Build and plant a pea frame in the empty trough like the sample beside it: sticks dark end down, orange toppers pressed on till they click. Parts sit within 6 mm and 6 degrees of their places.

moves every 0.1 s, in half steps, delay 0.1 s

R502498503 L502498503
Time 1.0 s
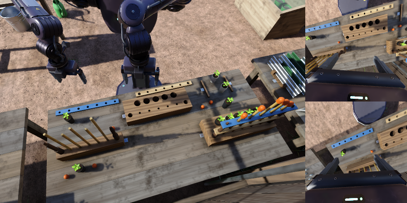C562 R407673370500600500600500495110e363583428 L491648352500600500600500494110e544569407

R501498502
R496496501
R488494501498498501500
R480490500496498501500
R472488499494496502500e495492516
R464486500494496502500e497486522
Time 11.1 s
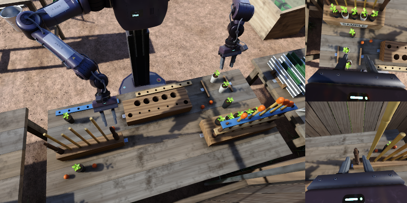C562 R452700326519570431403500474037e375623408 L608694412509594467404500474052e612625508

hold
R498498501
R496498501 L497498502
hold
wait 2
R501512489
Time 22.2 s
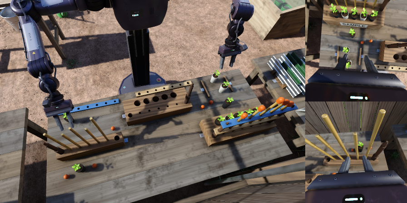C562 R396697316521571432404500471038e361623431 L608694412509594467404500474052e612625508

R416506457500506500500
R441506467
R468506479498502501500e510496474
R487502490e506496485
R497498500e502498493
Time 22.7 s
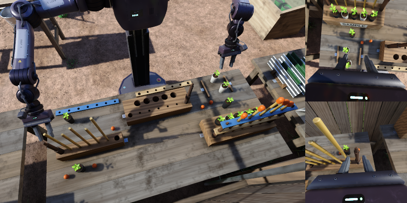C562 R379699306519570432404500474038e363623425 L608694412509594467404500474052e612625508

Re500498497
hold
hold
R504512489
R509528475
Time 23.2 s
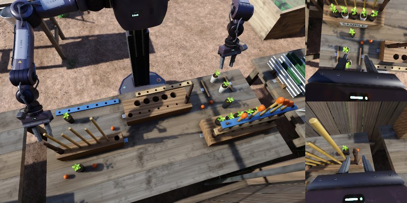C562 R379700306518570431403500474038e364622424 L608694412509594467404500474052e612625508

R514538466
R513540462
R510534467
R507524479
R504510492
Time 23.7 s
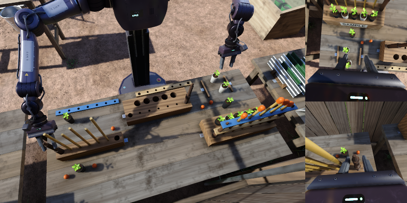C562 R382710296519571432404500474038e372625412 L608694412509594467404500474052e612625508

hold
hold
R500498503500500500462
hold
hold
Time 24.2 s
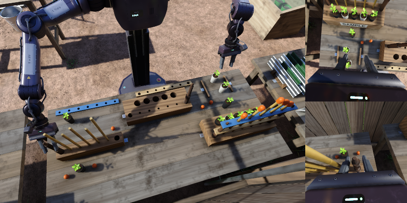C562 R382711296519570431403500474038e372626411 L608694412509594467404500474052e612625508

hold
hold
hold
hold
hold
R500478503
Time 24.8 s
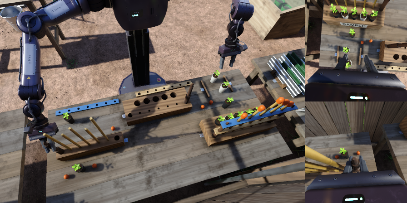C562 R382711296519570431403500474018e372626411 L608694412509594467404500474052e612625508

R500456503
R500430503
R499414506
R499414516
R502428532
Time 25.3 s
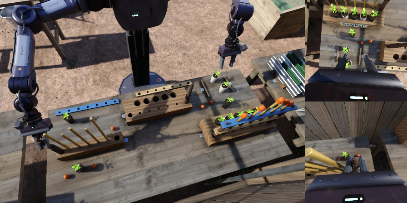C562 R382693297519570431403500474018e368621418 L608694412509594467404500474052e612625508

R511454563
R526474592
R547486603
R569492598
R585496583
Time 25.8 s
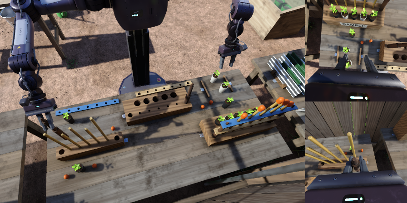C562 R391686320518570431403500474018e358624439 L608694412509594467404500474052e612625508

R596500572e495512532
R602500565e498510514
R604498559e500500497
R605502557e502492480
R607502553e507490464
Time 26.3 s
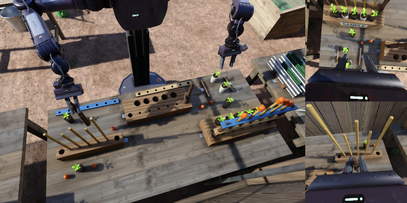C562 R419686337518570431403500474018e358625442 L608694412509594467404500474052e612625507

R608502548
R610500541
R613504538
R613504534
R610506531e574460377
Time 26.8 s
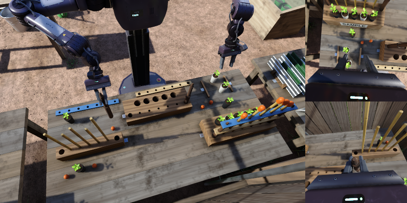C562 R450687348518570431403500474018e366619420 L608694412509594467404500474052e612625507

R607508523e592464380 L500498503
R587514514e588482404
R562520508e570496433
R531518504
R507516502
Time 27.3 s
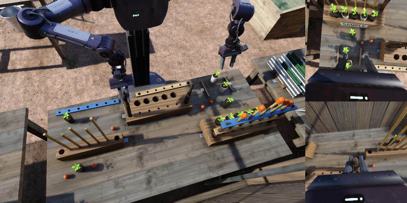C562 R471692352518570431403500474018e386615398 L608694412509594467404500474052e612625508

R497510502
hold
hold
hold
R498514501503500500500
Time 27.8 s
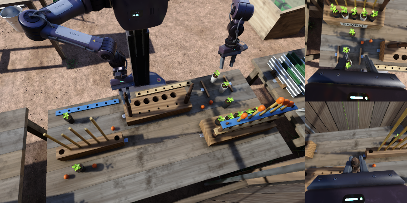C562 R471693352519570431403500474018e386615398 L608694412509594467404500474052e612625508

R497530502
R497544502503500500500
R495554504
R494572505
R496574501e508522494
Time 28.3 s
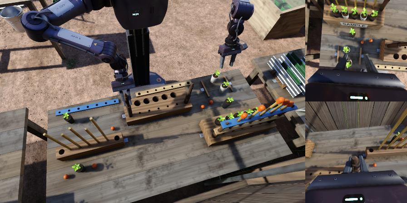C562 R471700352518570431403499474019e387619397 L608694413509594467404500474052e612625507

R496556495e508512494
R496540501
R495528504
hold
hold
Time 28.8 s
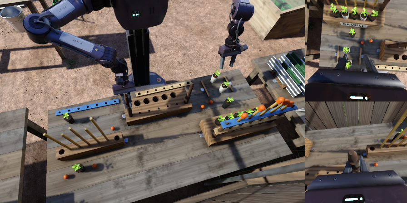C562 R471704351518570431403500474018e387619397 L608694413509594467404500474052e612625507

R495520504
R495512504
R495506504
R495502504
R496500505
